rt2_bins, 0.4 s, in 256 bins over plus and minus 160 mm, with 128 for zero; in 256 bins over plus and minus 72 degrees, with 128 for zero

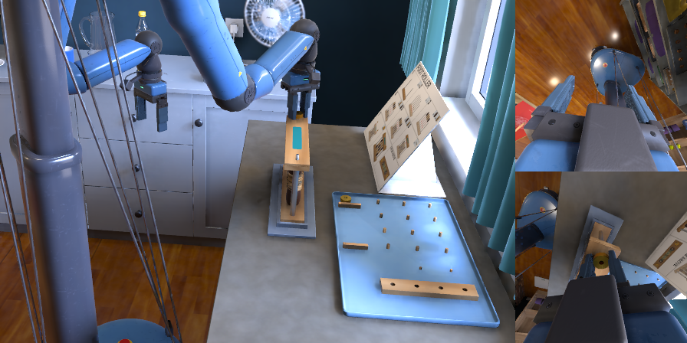R 561 -48 204, 0 0 -100, 99 -14 0, 28. L 256 233 144, 0 0 -100, 10 -100 0, 94. Base. Camera -476 -1188 832, 55 69 -47, 80 -60 4

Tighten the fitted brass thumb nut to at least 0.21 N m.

0 128 128 128 128 128 43 196 128 128 128 128 128 128 0 128 128 128
